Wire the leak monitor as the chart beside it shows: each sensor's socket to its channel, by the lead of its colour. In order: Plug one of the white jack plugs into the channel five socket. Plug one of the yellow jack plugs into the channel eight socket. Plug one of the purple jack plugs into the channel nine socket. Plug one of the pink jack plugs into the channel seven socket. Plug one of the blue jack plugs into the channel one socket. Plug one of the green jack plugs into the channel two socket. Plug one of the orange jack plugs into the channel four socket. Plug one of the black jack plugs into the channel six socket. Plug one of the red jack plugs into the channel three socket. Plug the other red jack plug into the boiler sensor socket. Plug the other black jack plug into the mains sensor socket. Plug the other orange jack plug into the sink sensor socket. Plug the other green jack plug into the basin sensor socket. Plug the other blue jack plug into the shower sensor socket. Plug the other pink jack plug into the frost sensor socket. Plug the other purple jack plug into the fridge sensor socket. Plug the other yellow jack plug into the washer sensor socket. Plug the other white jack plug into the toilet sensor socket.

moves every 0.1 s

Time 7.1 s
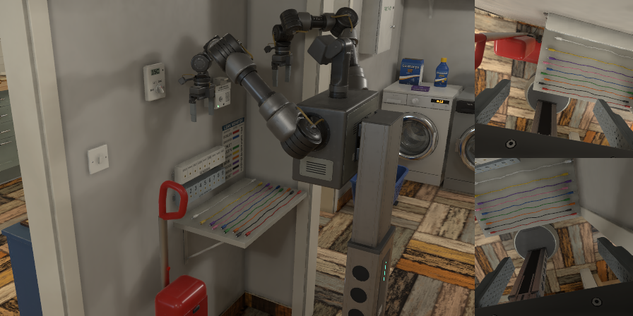C519 R549600789500600500553500585110e612534788 L466622727501600500553499585110e489550667

hold
R504500494500498500500 L502500493500501500500
R509500486500496500500e512495494 L504500483500503500500
R516499475500493500500e522490487 L506500470500505500500
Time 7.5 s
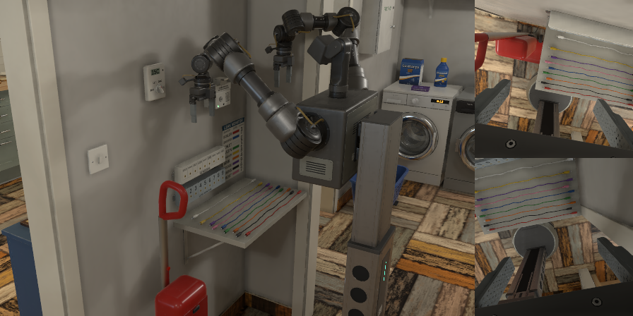C519 R551600786500600500550500587110e614534787 L466622723501600500555500583110e488549664

R523498464500490500500e528490486 L508499457500506500500
R529498456500488500500 L510498448500508500500
R531499454500487500500 L511499445500509500500
R530500456500486500500e524503501 L512500444500509499500
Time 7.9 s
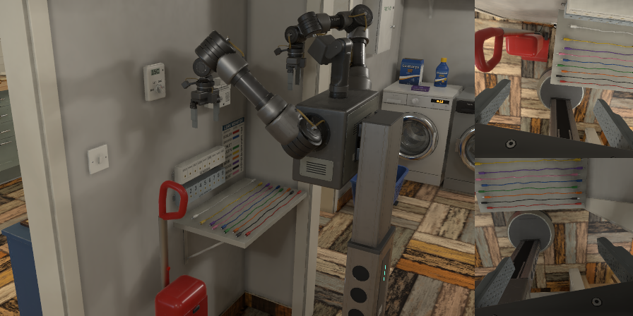C519 R562600769500600501535499594110e625531783 L470621702500600501564499577110e480545643

R527501460499487500500e519504503 L512500445500509499500
R522501468499490500500e515504502 L511500445499509499500e502491444
R517500476499493500500e511502500 L511500445499509500500e509489446
R511499485499495499500 L511500446499508500500e509493448
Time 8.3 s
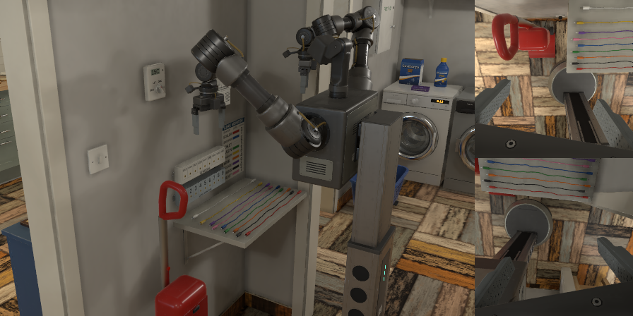C519 R570600757499600501522500598110e632532783 L474622680500600501573500568110e479542620

R505499493 L511499450499507499500
L508500459499506499500
R498500500500500500500 L505500470500505499500
L502500483
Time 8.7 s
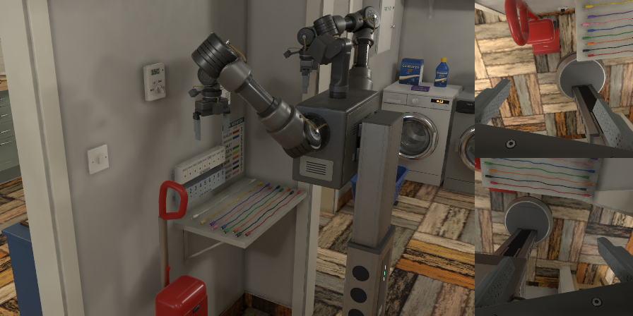C519 R570600755500600500521500598110e633532783 L477622665501600501579499562110e480543603

L501500493499501500500
R501500501 L501500499
hold
hold
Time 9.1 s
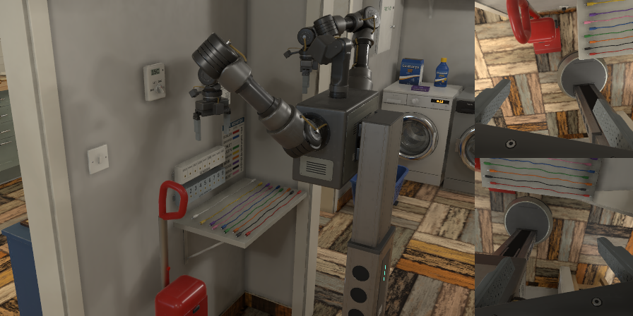C519 R571600756500600500521500598110e633532783 L477621664501600500579500561110e481543601

hold
R499495499e500496501 L500496499e501495500
R500488499e500489501 L500488500e501487499
R501480500e500481500 L500480500e501480500
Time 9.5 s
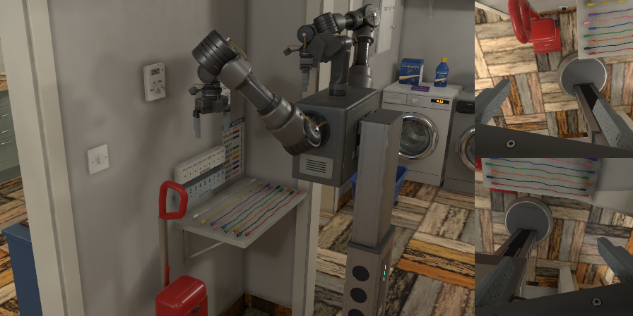C519 R570596756500600500521500598110e633530783 L477618664501600500579499562110e481541601

R501475500e501477498 L501474500e501477499
R500473500e501476497 L501472500e502476499
R500476500e501477498 L500476500e501477500
R500477500e501478500 L499478500e501478500
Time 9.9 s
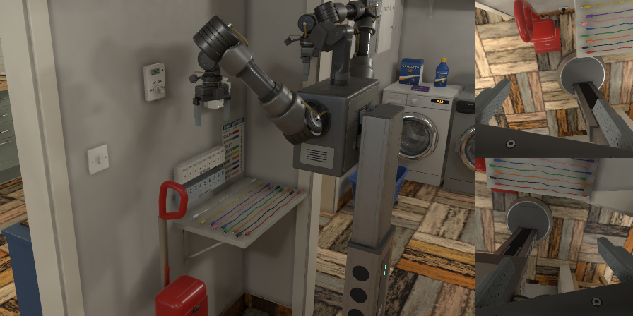C519 R570586756500600500521500598110e633521782 L477608664501600500579500562110e482531601

R500479500e500479501 L499479500e500479500
R500479500e500479500 L500478500e500478500
R500480500e500479501 L501479500e500479500
R500479500e500479500 L501479500e500479500
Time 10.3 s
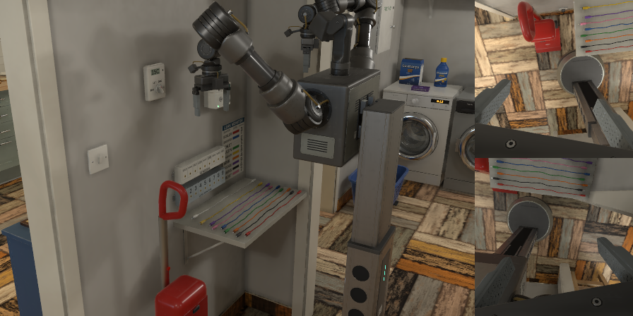C519 R570578756500600500521500598110e633512782 L477600664501600500579500562110e482523601

R500480500e500480501 L500481500e499480500
R500486500e499482504 L500486500e497482500
R500494500e499489504 Le497489500
Re500496502
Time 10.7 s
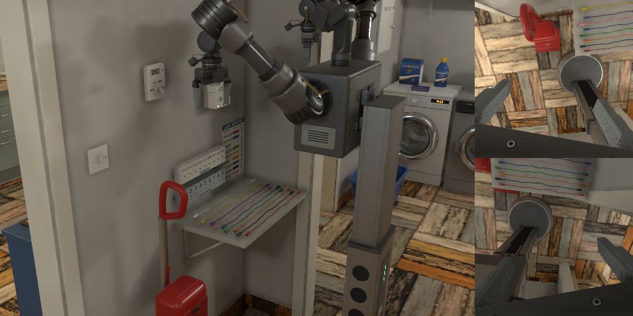C519 R570573756500600500521500598110e633505783 L477595664501600500579500562110e481516601

hold
L500499500
hold
hold
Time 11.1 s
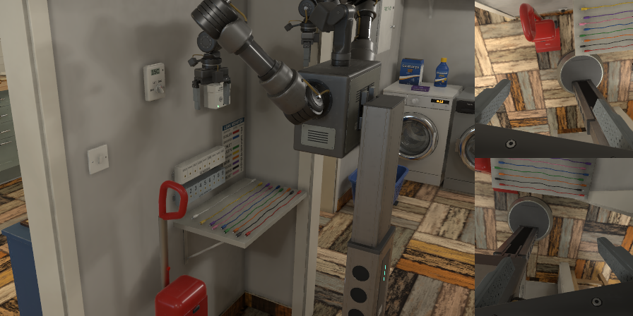C519 R570573756500600500521500598110e633505783 L477595664501600500579500562110e481516601

B499500502
R500499500 B497500507
B494500515
B491500523
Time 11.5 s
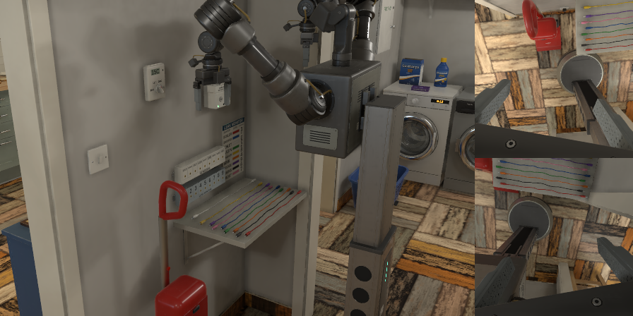C519 R569573755500600500519500598110e631505783 L478595661501600500578500563110e484516598

B488500531
R501499497 L501499497 B485499537
L501499498 B482499545
L501499498 B479499550
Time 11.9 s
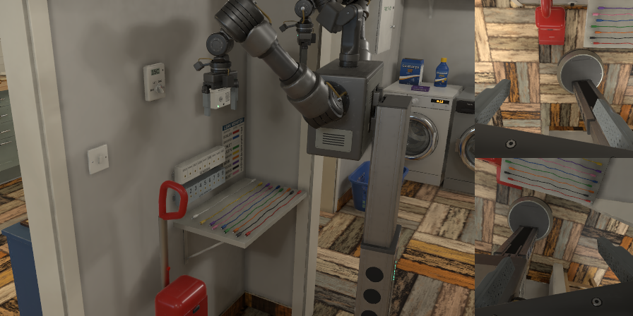C519 R564573747500600500506500600110e623505783 L486594642501600500569500573110e497516583

B476499556
B474499562
R502499499 B473498567
B471498572
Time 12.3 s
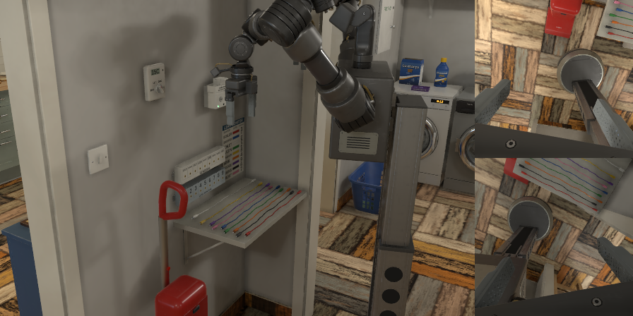C519 R559573734500600500486500599110e611505781 L503594615501600500553500585110e524516561

R500500499 B469498574
B469498576
B468497579
B467497581
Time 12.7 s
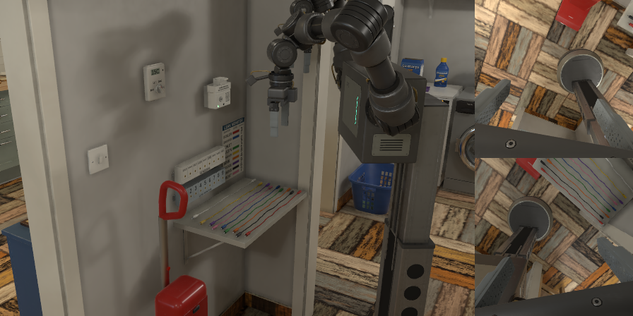C519 R557573716500600500463500593110e595505775 L531594588501600500531499595110e564516540

B466497579
B466497580
B467497580
B468497578
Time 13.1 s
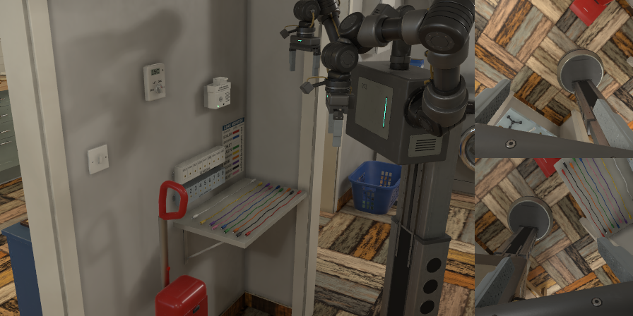C519 R559573699500600500441500581110e582505765 L566594568500600501507499600110e609516530

B468497577
B469497574
B471498569
B472498566
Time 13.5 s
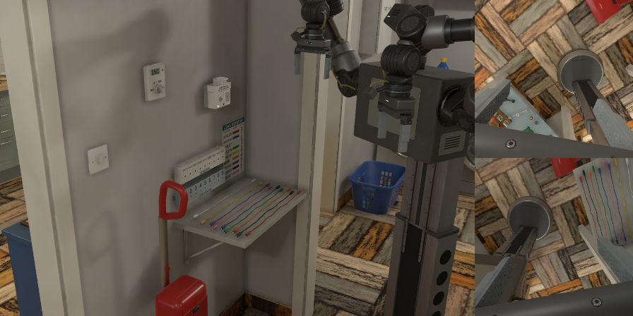C519 R565573684500600500424500565110e572505753 L601594558500600501484499599110e653516531

B475498560
B477498555
B479498551
B482498544
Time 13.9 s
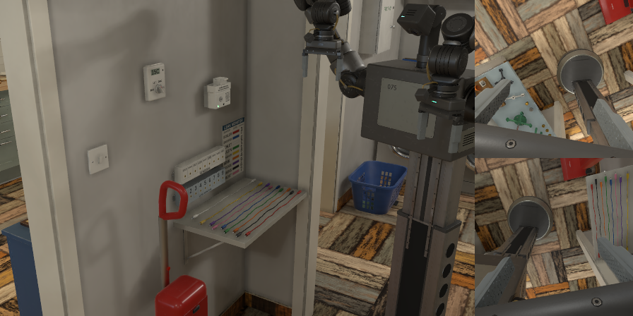C519 R571573674500600500414500552110e566505742 L627594556500600501467499595110e685516538

R499500501 B485499538
B488499531
B490499525
L498500500 B493499518
